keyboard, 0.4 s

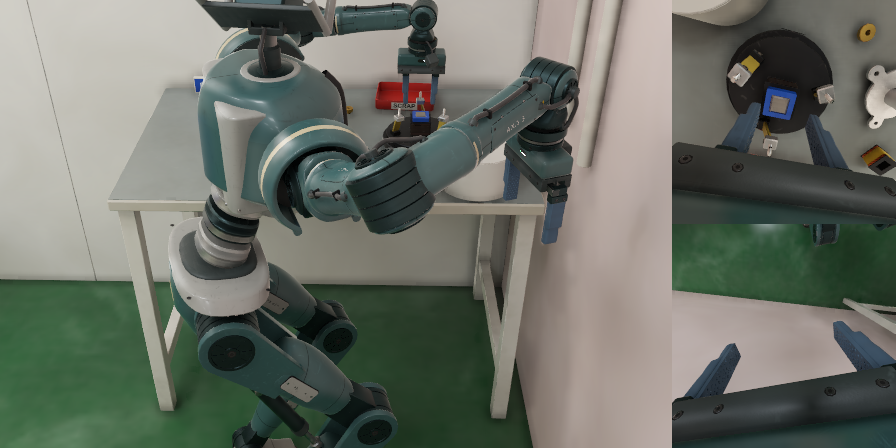R 276 662 971, 0 100 0, -29 0 96, 110. L 186 845 1742, -1 100 0, -100 -1 6, 54. Base. Camera 977, -1 57 82, 100 2 0

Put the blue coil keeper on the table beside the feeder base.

L> d5 f7
